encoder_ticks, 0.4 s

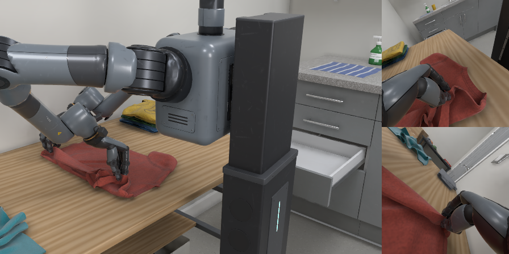R joints 79 33 -113 68 18 16 59, 649 55 816, 22 21 -95, 21 94 26, 0, tips 15 40 123, 24 55 125, 6 55 126, -13 54 122. L joints 84 66 -119 117 -52 29 121, 311 72 819, -25 9 -97, 4 100 8, 0, tips 16 -39 123, 24 -54 125, 6 -52 124, -13 -53 122. Torso joints 635. Base. Camera -498 900 1394, 52 -78 -34, -83 -56 2
2950,2422,768,2821,2256,2235,2723,0,15,40,123,24,55,125,6,55,126,-13,54,122,2999,2797,692,3379,1451,2375,3422,0,16,-39,123,24,-54,125,6,-52,124,-13,-53,122,635,0,0,2048

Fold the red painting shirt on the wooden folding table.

3057,2374,634,2802,2261,2261,2828,42,17,18,123,26,76,124,6,75,124,-16,75,121,3005,2786,691,3379,1450,2370,3433,38,17,-20,124,26,-74,125,6,-73,124,-15,-73,121,635,0,0,2048
